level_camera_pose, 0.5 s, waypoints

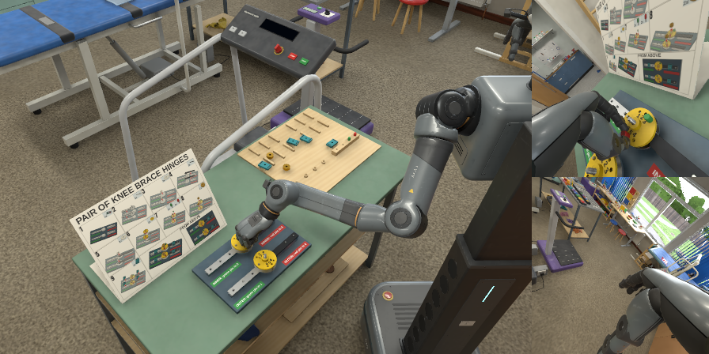R 821 667 1303, 1 100 0, 34 0 94, 96, tips 17 -13 122, 29 106 123, 6 107 125, -18 107 121. L -53 1072 806, -3 100 -2, 88 3 47, 0, tips 17 -34 123, 24 -56 125, 6 -45 63, -14 -43 56. Base. Camera 1142, 0 70 72, 100 0 0
R705667576501600500534500594096t500500500i500500500m500500500r500500500 L487768451497600498588503547000t500500500i500500500m500500500r500500500 B500500500

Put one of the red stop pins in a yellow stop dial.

L487768451497600499588503547003t499503500i500499500
